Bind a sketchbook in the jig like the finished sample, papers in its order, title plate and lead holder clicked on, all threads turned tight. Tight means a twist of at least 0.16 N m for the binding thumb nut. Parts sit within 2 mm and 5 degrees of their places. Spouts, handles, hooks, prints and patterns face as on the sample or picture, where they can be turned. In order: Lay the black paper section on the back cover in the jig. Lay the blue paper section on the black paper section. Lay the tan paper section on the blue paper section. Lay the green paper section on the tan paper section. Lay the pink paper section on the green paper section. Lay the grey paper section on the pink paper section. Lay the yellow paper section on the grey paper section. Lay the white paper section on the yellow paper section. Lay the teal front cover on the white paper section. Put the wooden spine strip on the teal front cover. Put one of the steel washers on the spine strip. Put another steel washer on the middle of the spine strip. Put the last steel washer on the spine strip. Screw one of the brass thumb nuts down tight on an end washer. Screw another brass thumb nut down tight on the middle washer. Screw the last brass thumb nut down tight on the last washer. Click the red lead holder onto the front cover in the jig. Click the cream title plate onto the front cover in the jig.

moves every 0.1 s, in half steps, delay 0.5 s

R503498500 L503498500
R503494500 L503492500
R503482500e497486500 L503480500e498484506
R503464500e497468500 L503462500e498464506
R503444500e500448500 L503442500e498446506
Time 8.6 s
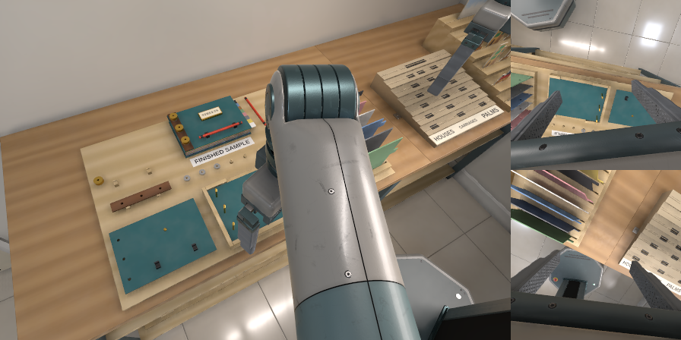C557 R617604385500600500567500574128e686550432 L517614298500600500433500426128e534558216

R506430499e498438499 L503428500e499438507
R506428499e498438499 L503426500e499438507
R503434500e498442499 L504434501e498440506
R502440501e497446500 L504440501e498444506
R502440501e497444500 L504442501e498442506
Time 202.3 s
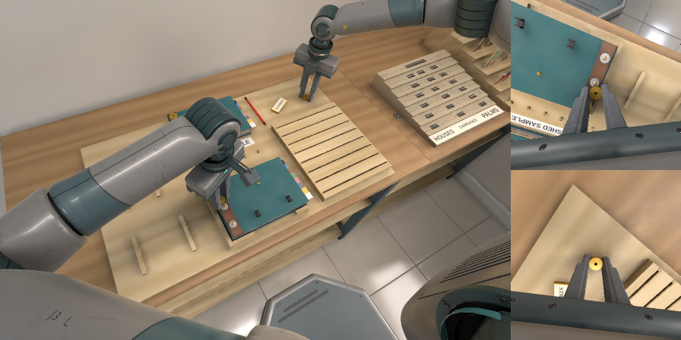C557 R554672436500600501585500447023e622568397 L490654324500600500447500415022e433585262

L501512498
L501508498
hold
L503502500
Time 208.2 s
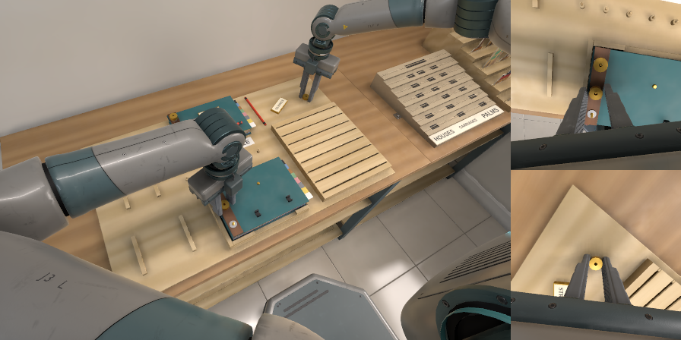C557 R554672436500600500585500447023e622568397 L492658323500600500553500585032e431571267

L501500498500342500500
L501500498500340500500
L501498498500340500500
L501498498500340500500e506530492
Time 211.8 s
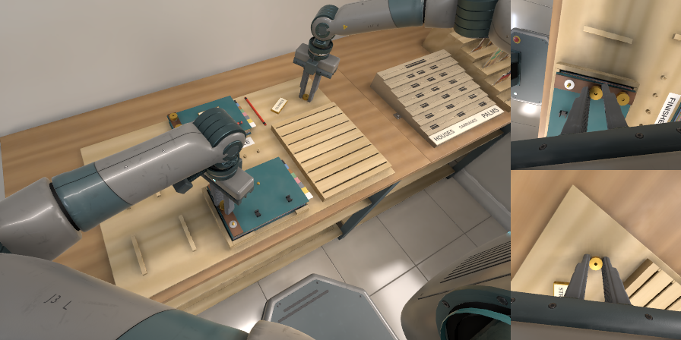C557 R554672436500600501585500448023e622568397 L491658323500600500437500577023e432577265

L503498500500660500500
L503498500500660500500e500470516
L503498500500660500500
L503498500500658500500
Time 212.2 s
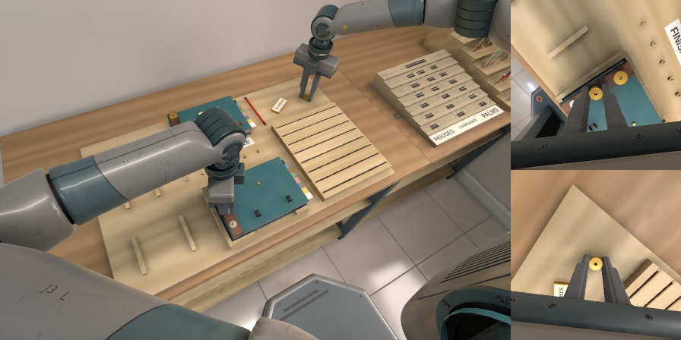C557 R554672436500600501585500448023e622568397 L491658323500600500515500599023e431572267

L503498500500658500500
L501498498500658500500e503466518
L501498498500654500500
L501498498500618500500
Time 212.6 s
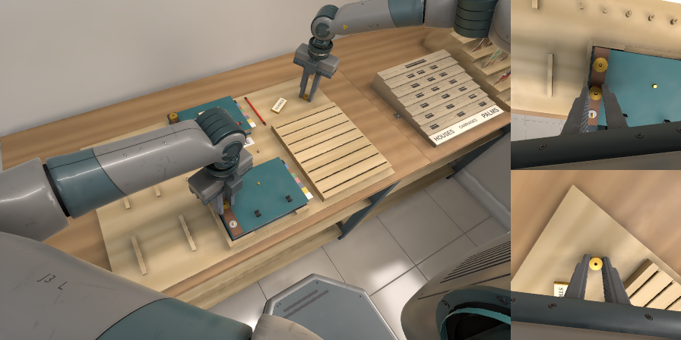C557 R554672436500600501585500448023e622568397 L491658323500600500584500555023e431568268

L501498498500572500500
hold
hold
hold
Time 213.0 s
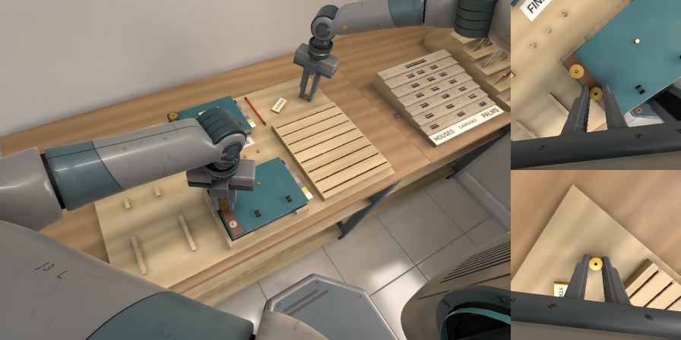C557 R554672436500600501585500448023e622568397 L492658323500600500597500475023e431563270

hold
L501498498500454500510
L501498498500408500508
L501498498500368500500
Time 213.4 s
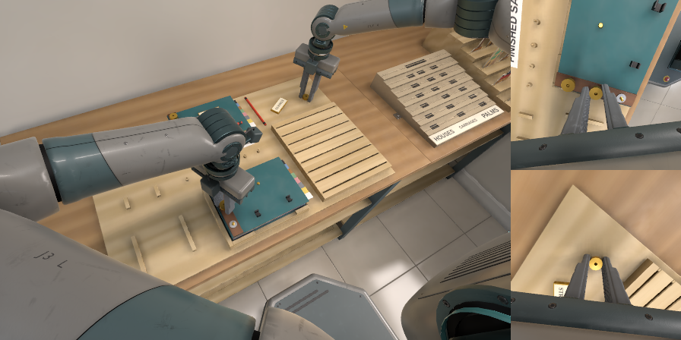C557 R554672436500600501585500448023e622568397 L492658323500600500579500439023e431561271

L501498498500352500500
L501498498500344500500
L503498500500342500500e502528494
L503498500500342500500
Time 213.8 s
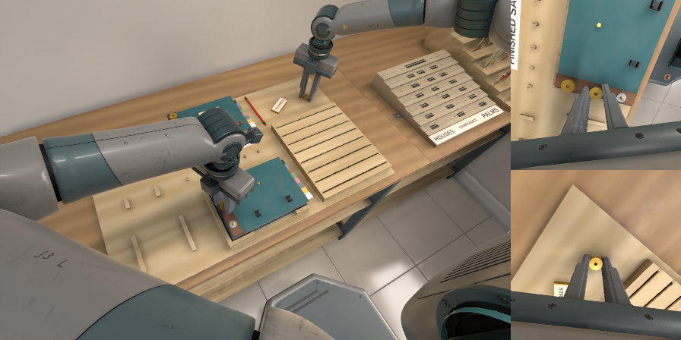C557 R554672436500600501585500448023e622568397 L492658323500600500584500446033e431562271

L501498498500342500500
L501500498500342500500
L501498498502342501500
L501500498500342500500e503528492
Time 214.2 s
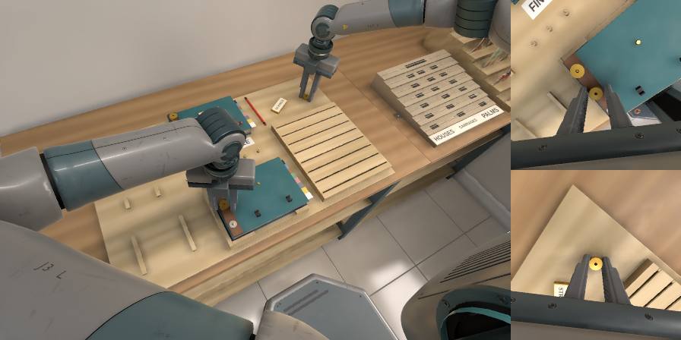C557 R554672436500600501585500448023e622568397 L491657323500600500598500519031e431567269

L501498498500342500500
L501498498500340500500
L501498498500340500500
L501498498500340500500
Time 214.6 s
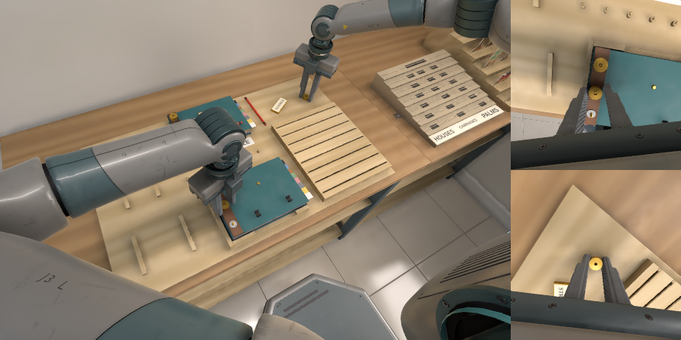C557 R554672436500600501585500447023e622568397 L492658323501600500552500585031e431572267

L501498498500342500500e505528494
L503498500500342500500
L503500500500342500500
L503500500500342500500
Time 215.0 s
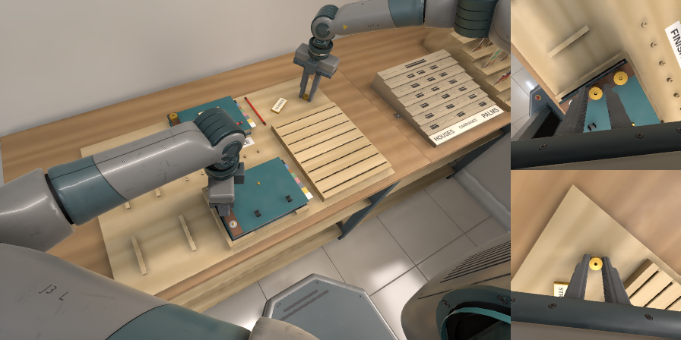C557 R554672436500600501585500447023e622568397 L492658323500600500472500596031e431576265

L501500498500342500500e508532493
L501498498500342500500
L501498498500342500500
L502498497500340500500e508530493
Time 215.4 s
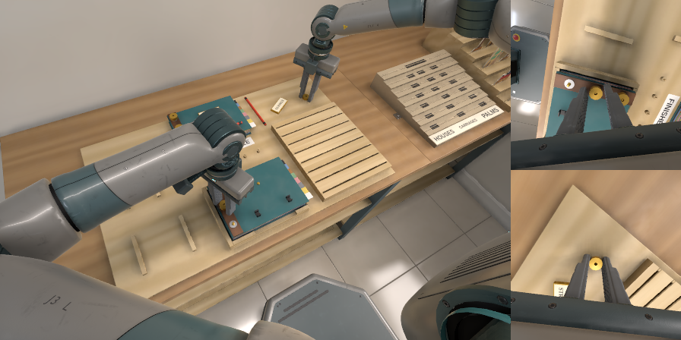C557 R554672436500600501585500448023e622568397 L491657324500600500410500543031e432580264

L501498498500340500500
L501498498500340500500
L501498498500342500500
L503498500500342500500e511534493
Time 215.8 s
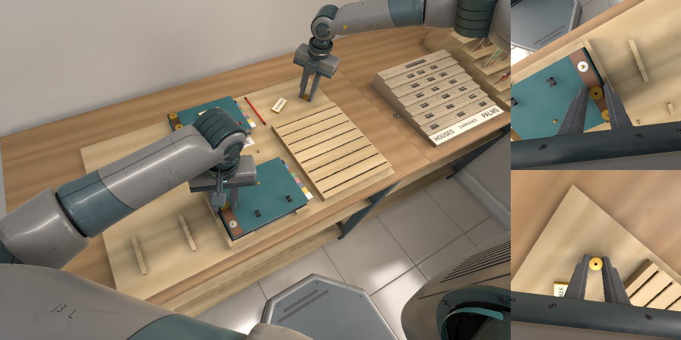C557 R554672436500600501585500448023e622568397 L491658324500600500407500463031e433585262

L501500498500350500500
L501498498502388501500
L501500498502440501484
L501498498500516500500
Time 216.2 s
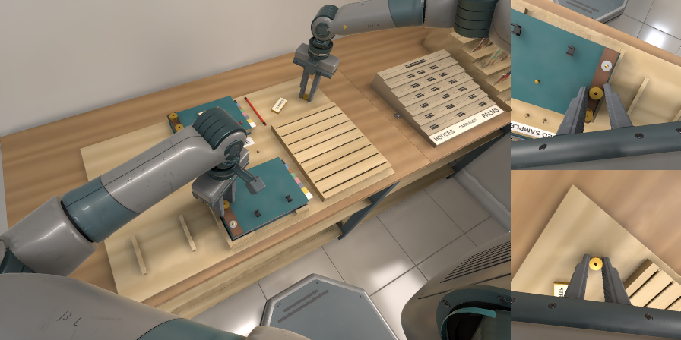C557 R554672436500600501585500448023e622568397 L492657323500600500466500406031e435590261

L503498500500580500500e494478511
L503498500500626500500
L503498500500648500500
L503498500500656500500
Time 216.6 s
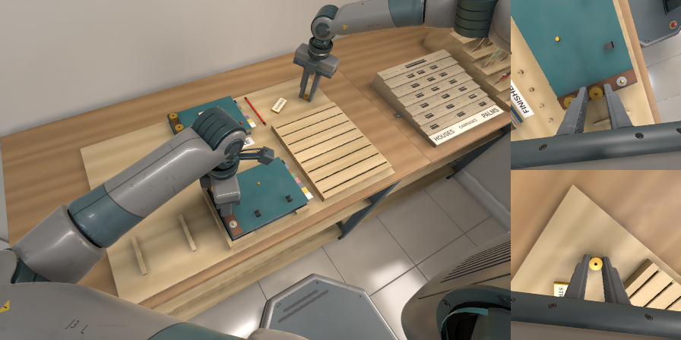C557 R554672436500600501585500448023e622568397 L491657323500600500537500407031e436594260

L503498500500658500490e490464513
L503498500500658500500
L503498500500658500500
L503498500500658500500
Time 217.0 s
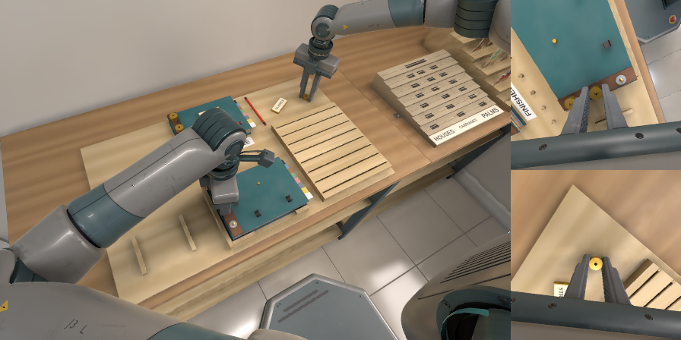C557 R554672436500600501585500448023e622568397 L491658323500600500501500400023e435591261

L503498500500660500500
L503500500500660500500e494468513
L503500500500660500500
L503500500500658500500
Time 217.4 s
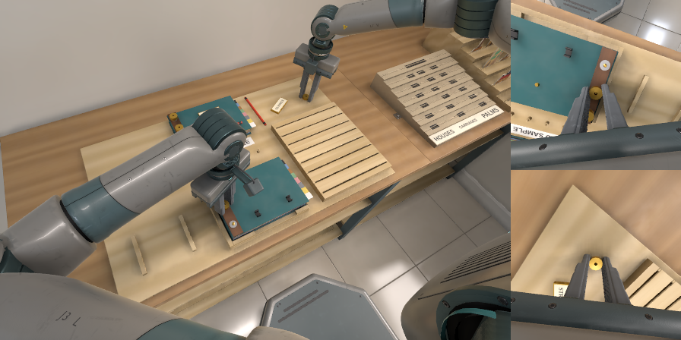C557 R554672436500600501585500448023e622568397 L492658323500600500427500432023e433586262

L503500500500658500500
L501500498500658500500e496466515
L503500500500660500500
L503500500500660500500
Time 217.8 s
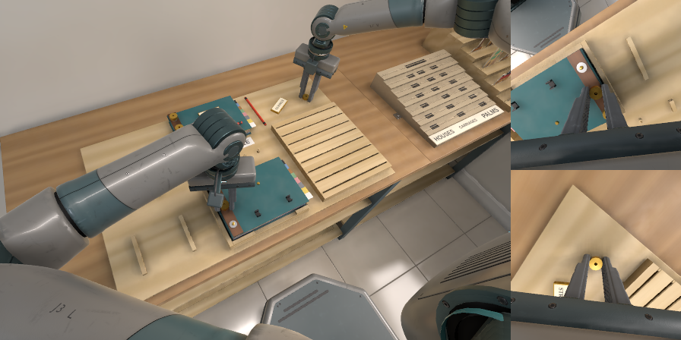C557 R554672436500600501585500448023e622568397 L492658323500600500400500508023e432581263

L503500500500660500500
L503500500500658500500
L503500500500658500500
L501500498500658500500e500470516
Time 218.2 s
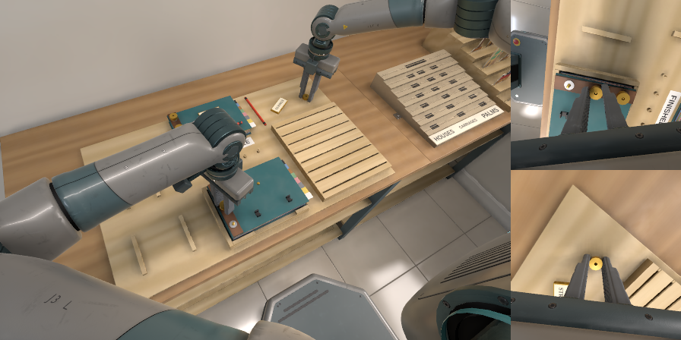C557 R554672436500600501585500448023e622568397 L492658323500600500439500579023e431576265

L501500498500660500500
L501500498500660500500
L503500500500660500500
L503500500500658500500
